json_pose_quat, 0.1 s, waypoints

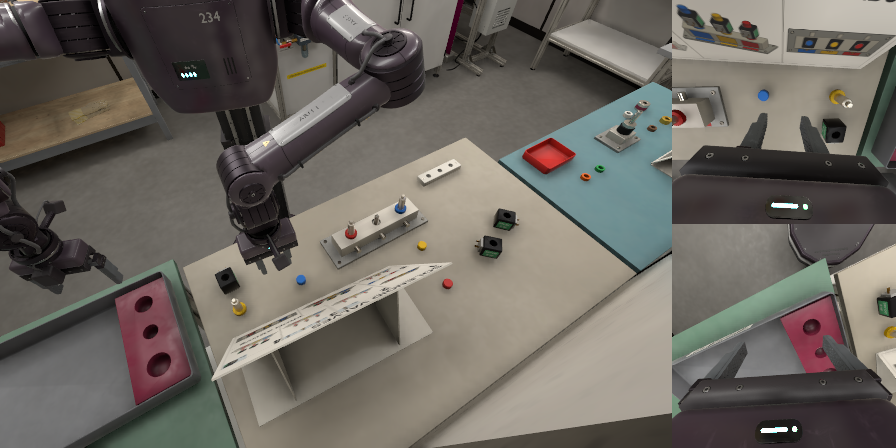R 440 -323 1002, 0 0 -100, 0 100 0, 110. L 453 63 968, -1 0 -100, 23 -97 0, 47. Base. Camera 834 143 1620, -58 9 -81, 18 98 -2
{"right": {"position": [0.440, -0.323, 1.002], "rotation": [0.001, 0.000, -1.000, 0.002], "gripper": 0.110}, "left": {"position": [0.453, 0.063, 0.968], "rotation": [0.002, -0.993, -0.117, 0.003], "gripper": 0.047}, "base": [0.000, 0.000, 0.000]}

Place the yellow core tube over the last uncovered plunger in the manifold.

{"right": {"rotation": [0.001, 0.000, -1.000, 0.001]}, "left": {"position": [0.484, -0.013, 0.960], "rotation": [0.000, -0.951, -0.309, 0.001]}}
